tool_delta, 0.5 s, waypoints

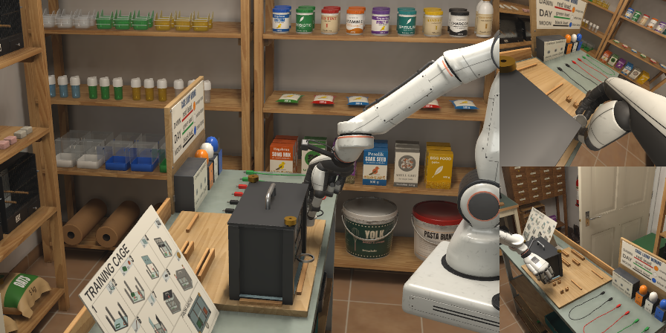R 159 764 1871, -25 97 -2, -9 0 100, 24, tips 21 45 176, 33 90 177, 9 91 178, -14 57 86, -30 57 77. Base. Camera 889, 0 32 95, 100 1 0

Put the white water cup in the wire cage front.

R533490374500499500485t502520494i499489497m499488495r500502495l500502496 B500500500
